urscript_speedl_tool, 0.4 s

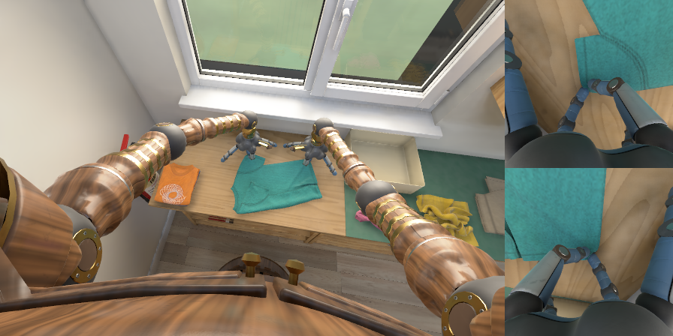R 296 1037 595, 0 100 0, 58 0 82, 1, tips 0 -11 178, 146 0 158, 0 10 179, -146 0 158. L -16 1037 636, 1 100 0, 32 0 -95, 5, tips 0 11 179, 146 0 157, 0 -14 179, -146 0 158. Base. Camera 1896, 0 88 47, 100 0 0

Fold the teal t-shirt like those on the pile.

speedl(in_tool([0.000, -0.010, -0.002, 0.00, 0.00, 0.00]), a=5) # right
rq_move(255) # right
set_thumb([0.000, 0.014, -0.007]) # right
set_index([-0.003, 0.000, 0.003]) # right
set_middle([0.000, -0.027, -0.008]) # right
set_ring([0.002, 0.000, 0.002]) # right
speedl(in_tool([0.000, 0.008, -0.001, 0.00, 0.00, 0.00]), a=5) # left
rq_move(255) # left
set_thumb([0.000, -0.002, -0.002]) # left
set_index([0.000, 0.000, 0.000]) # left
set_middle([0.000, 0.010, -0.001]) # left
set_ring([0.000, 0.000, 0.000]) # left
set_base([0.000, 0.000, 0.000])
